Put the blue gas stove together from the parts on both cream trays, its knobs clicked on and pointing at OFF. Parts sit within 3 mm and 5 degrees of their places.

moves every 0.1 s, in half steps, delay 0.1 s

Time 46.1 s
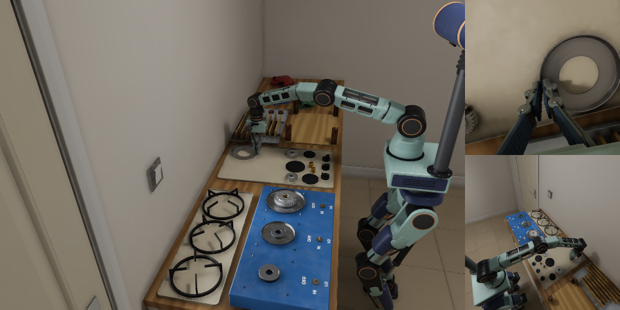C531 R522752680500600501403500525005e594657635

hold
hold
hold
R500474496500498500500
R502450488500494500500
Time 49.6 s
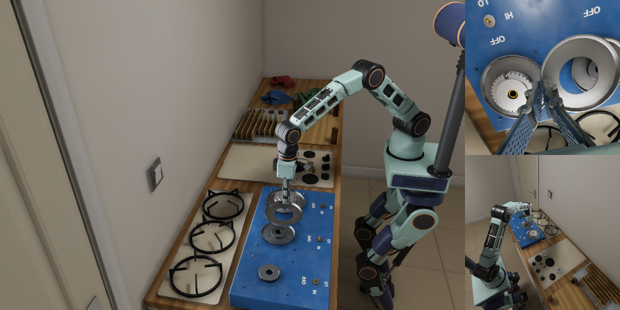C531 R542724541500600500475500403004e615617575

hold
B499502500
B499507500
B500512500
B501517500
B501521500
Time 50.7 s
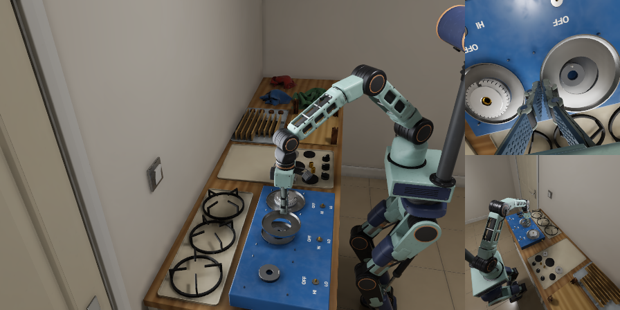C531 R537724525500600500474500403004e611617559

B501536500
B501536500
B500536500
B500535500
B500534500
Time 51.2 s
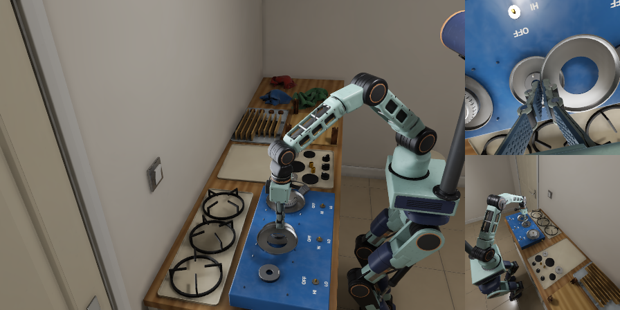C531 R532724505500600500474500403004e605617540

B500531500
B500528500
B501526500
B501523500
B500518500
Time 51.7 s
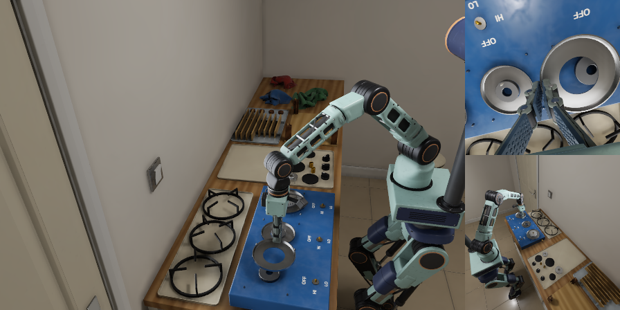C531 R527724488500600500474500403004e600617521

B500513500
B500508500
hold
hold
hold
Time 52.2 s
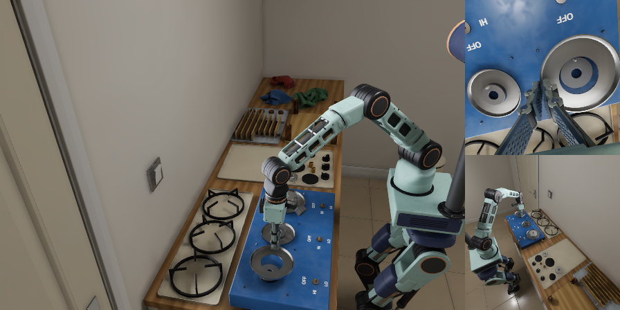C531 R526724483500600500474500403004e599617517

hold
hold
R496514498498500500500
R490530494
R488534494498500500500
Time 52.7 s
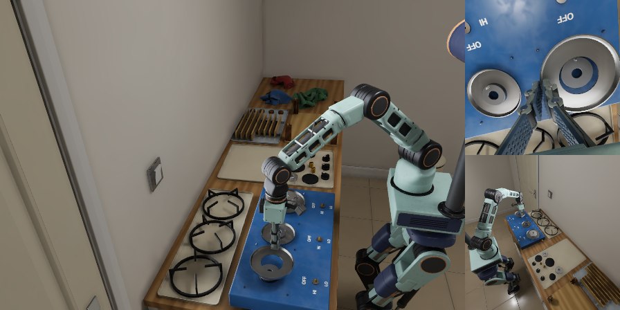C531 R525726483500600500474500403004e597619517

R490528494496500500500
R496518496
R498512498
R500512500
R500514500
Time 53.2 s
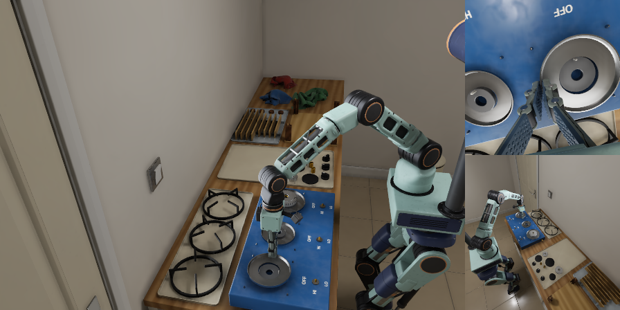C531 R524732482500600498474498403004e595622517

hold
hold
hold
hold
R500504500
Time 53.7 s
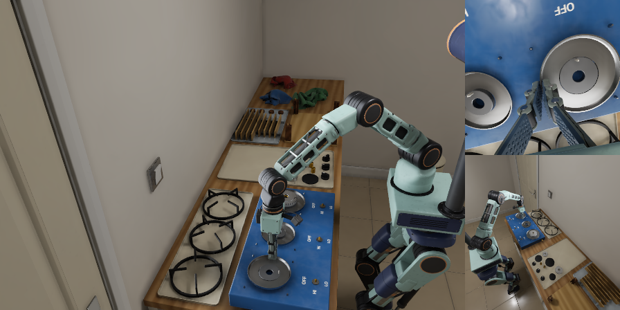C531 R524734482500600498474498403004e595623517

R500508500
R500510500
R500508500500500500500
hold
R500502500500500500511
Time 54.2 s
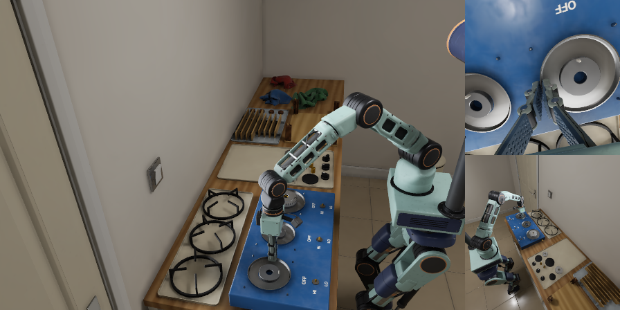C531 R524736482500600498474498403004e594624516

hold
R500500500
hold
hold
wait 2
R502476506
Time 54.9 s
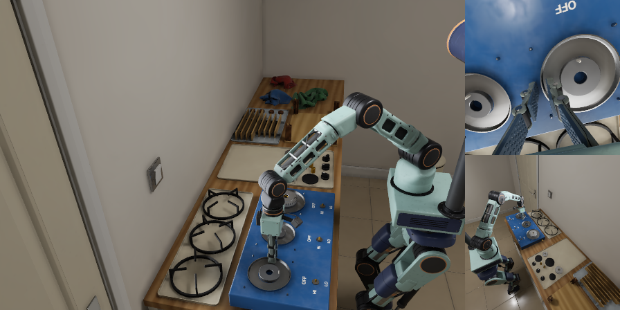C531 R524736482500600498474498403017e594624516

R506452516500502500517
R518448544500504500500
R532458572502506500500
R536472590500508500500
R538484594500506498500
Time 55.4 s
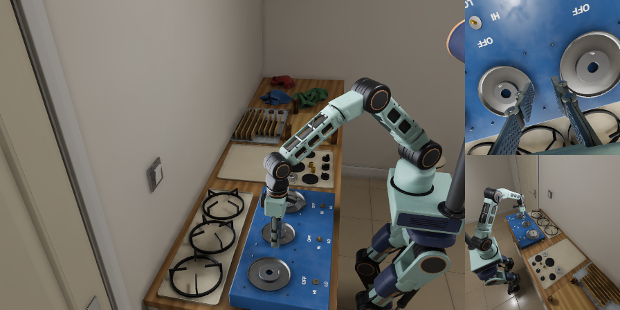C531 R530724496499600498470498405034e603612525

R540492600502506498500
R540496596502508498500
R540498598502508498500
R538498600502506500500
R538498598500506500500
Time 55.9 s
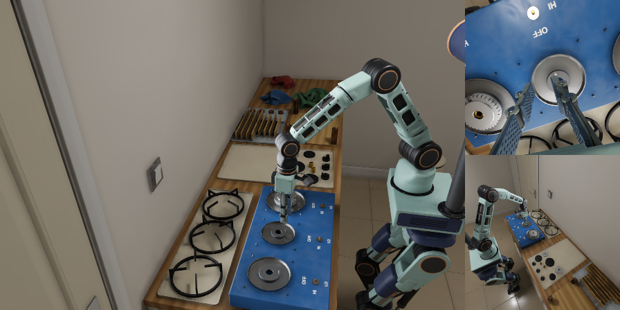C531 R539723520500600499465499407034e611604534

R540498596500508498500
R540498596502508498500
R540498598502506500500
R538498598502506500500
R538498598502508498500
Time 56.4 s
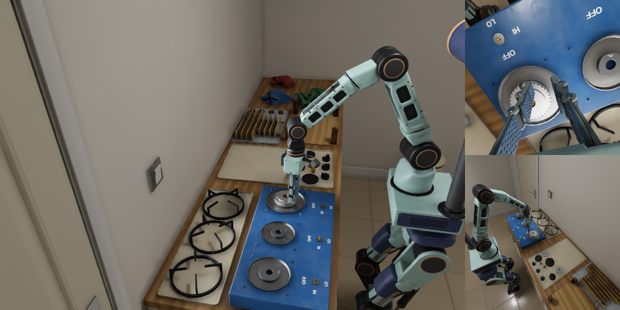C531 R551722547499600499459498409034e620598544

R538498598502508498500
R540498598500506500500
R540498596500506500500
R538498598502508500500
R538502596502508498500
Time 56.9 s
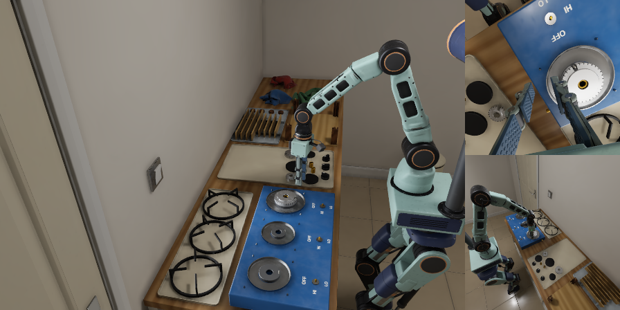C531 R563721577499600499452499412034e627595553

R538504596502506498500
R538510596502506500500
R538516596502508500500
R538524596502508500500
R536530594502506500500
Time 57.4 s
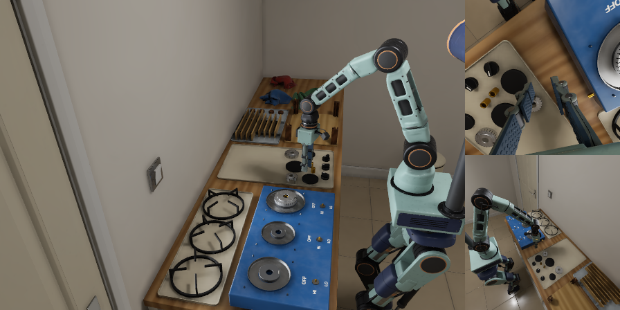C531 R572724601500600499447499415034e626596560

R536534592502506500500
R536538588502508500500
R534544582502508500500
R528544576502506500500
R522534558502504500500
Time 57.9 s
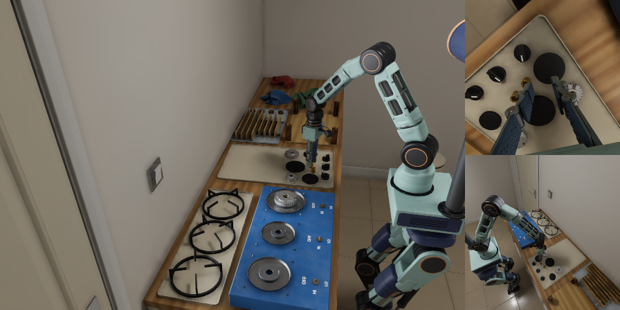C531 R583736627500600499441500419034e620604576

R516524540502504500500
R508512520
hold
hold
hold
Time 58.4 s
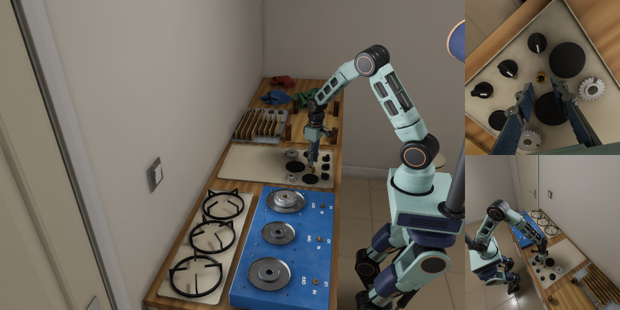C531 R585740633500600500440500420034e619607580

R504514498
R508530496
R508534498
R502530500
R500524500
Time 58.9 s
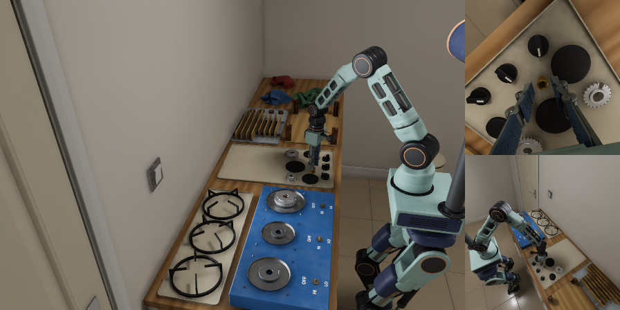C531 R587746632500600500440500420034e617609583

R500516500
hold
R500502500
R500500500500500500466
hold
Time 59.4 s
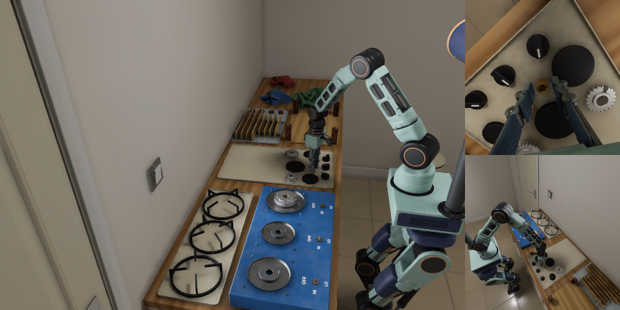C531 R587748632500600500440500420034e616610584

hold
hold
hold
hold
hold
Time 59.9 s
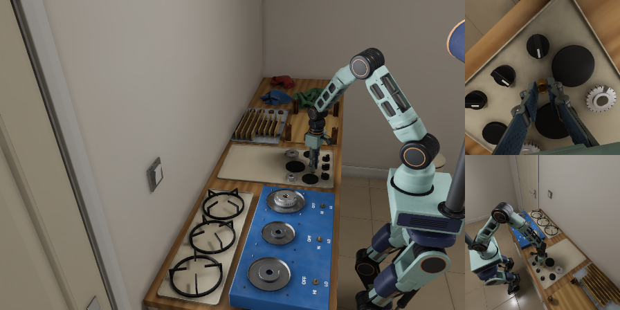C531 R587748632500600500440500420019e616610584

hold
R500482500
R498462494
R490446470500496500500
R478440444500494500500
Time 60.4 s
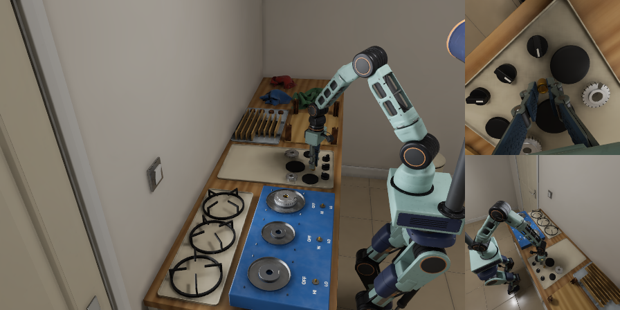C531 R586743631500600500440500420019e618608582

R470448424500494500500
R466460412498494498500
R464470408498494498500
R462476406498494500500
R462480402498494500500
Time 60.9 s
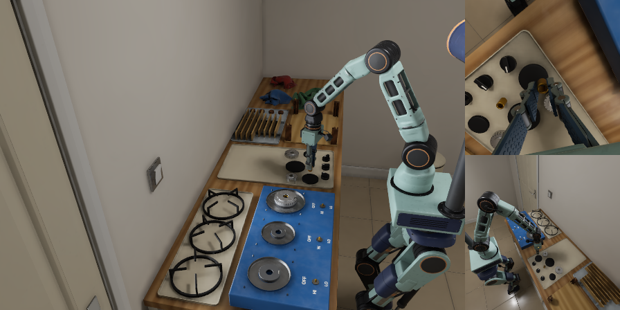C531 R577731609500600500445501417019e623600567

R462480404500494500500
R462482406500494500500
R462480406498494500500
R464480406498494500500
R464480406498494500500
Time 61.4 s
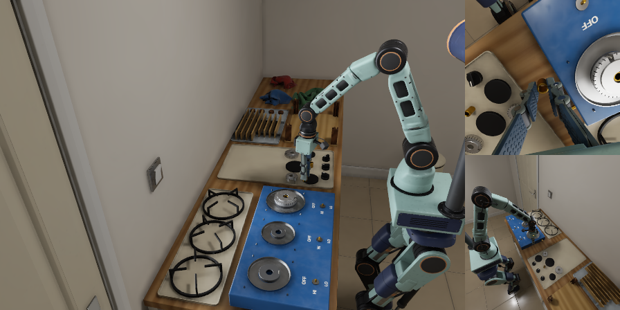C531 R566725580500600501450501413019e626596553

R462480404498492500500
R462482406498492500500
R462482406500494500500
R462480404500494500500
R462480406498494500500
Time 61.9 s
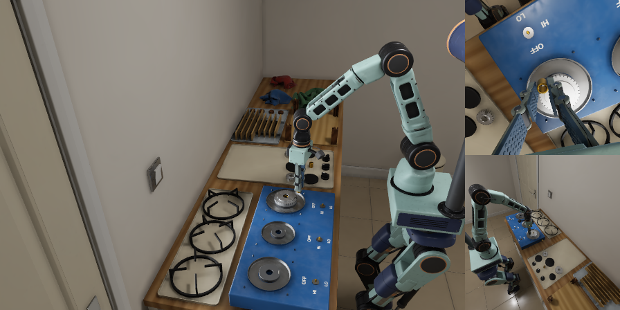C531 R555720553500600501456501410019e625596545

R462480406498494500500
R462480406498494500500
R462480404498494502500
R464482406500494502500
R464482406500494500500
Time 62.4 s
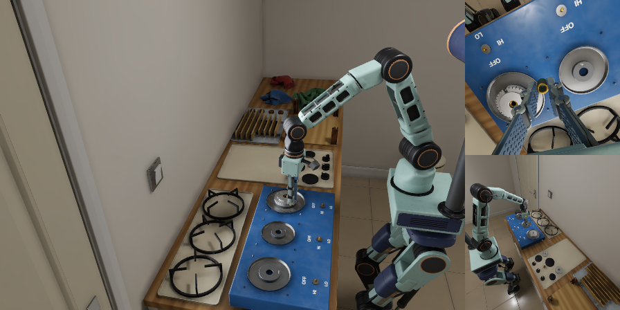C531 R544714527500600501461501408019e619598538

R462486406498494500500
R460492402498492500500
R460500402498492502500
R460506402500494502500
R462514404500494500500
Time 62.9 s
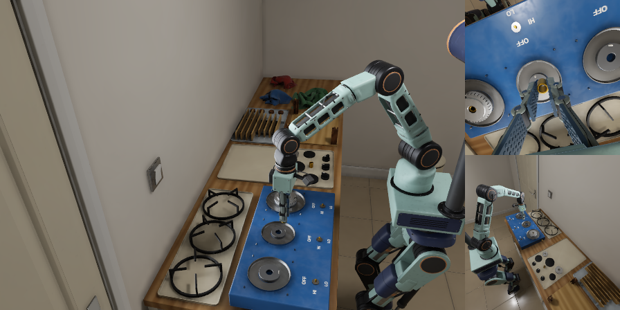C531 R533713500500600501467501406019e609606528

R462524404498494500500
R462532408498494502500
R464536412498494502500
R466540416498494502500
R468542424498494502500
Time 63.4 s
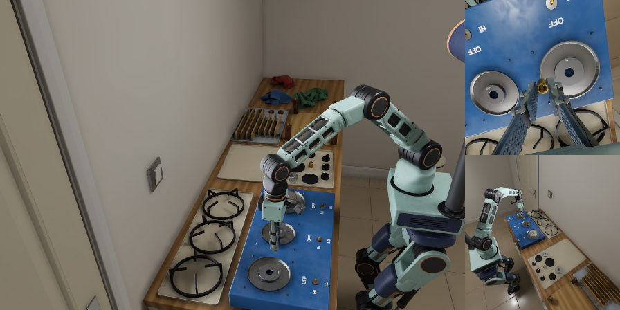C531 R524720477501600500472501404019e599618517

R476532442
R484522460500496502500
R492510480
R496504494
hold
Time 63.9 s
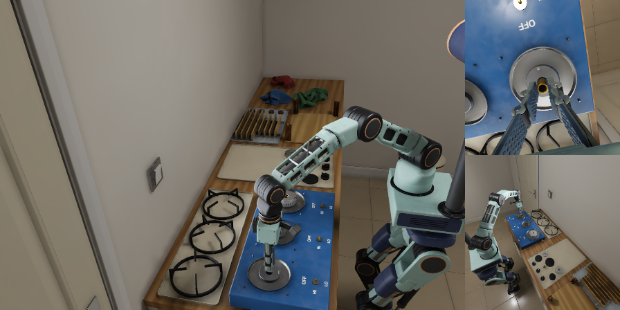C531 R519727465500600501475501403019e592631508

hold
R500502502496500500500
R500504502494500500500
R500506502494500500500
R500508502
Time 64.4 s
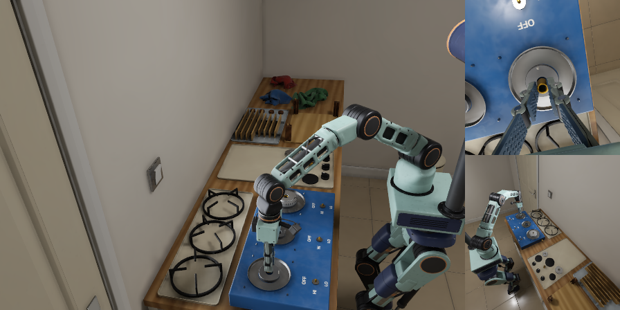C531 R519728466500600497475497403019e592630510

R500510500
R500510500
R500506500
hold
R500500500
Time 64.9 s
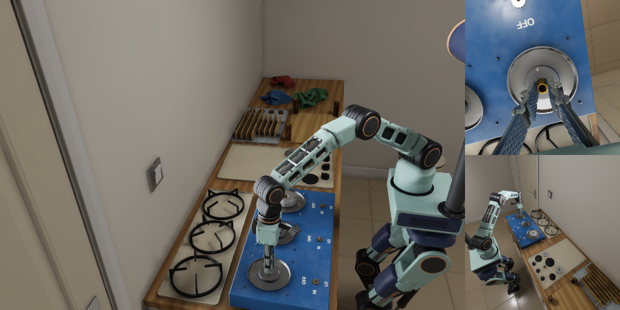C531 R519730466500600497475497403019e592630510

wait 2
R500504500
R500508500
R500512500
R498510500
R500506500
R500502500500500500513
